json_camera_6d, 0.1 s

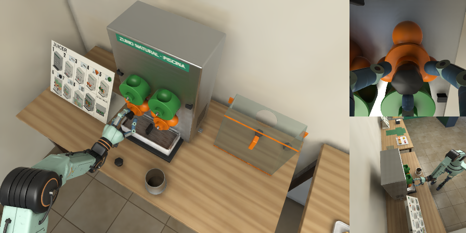R -206 -4 1055, 51 -72 48, -73 -65 -20, 52, tips 0 -33 146, 30 17 147, -30 17 146. Base. Camera 1095, 2 -53 -84
{"arm": {"position": [-0.206, -0.004, 1.055], "rotation": [-0.456, 0.243, 0.856, -0.728, -0.655, -0.202], "gripper": 0.052, "thumb": [0.000, -0.033, 0.146], "index": [0.030, 0.017, 0.147], "middle": [-0.030, 0.017, 0.146]}, "base": [0.000, 0.000, 0.000]}

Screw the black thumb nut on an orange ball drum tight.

{"arm": {"position": [-0.206, -0.004, 1.056], "rotation": [-0.459, 0.241, 0.855, -0.727, -0.656, -0.205], "gripper": 0.035, "thumb": [0.000, -0.022, 0.146], "index": [0.020, 0.011, 0.147], "middle": [-0.021, 0.011, 0.146]}, "base": [0.000, 0.000, 0.000]}
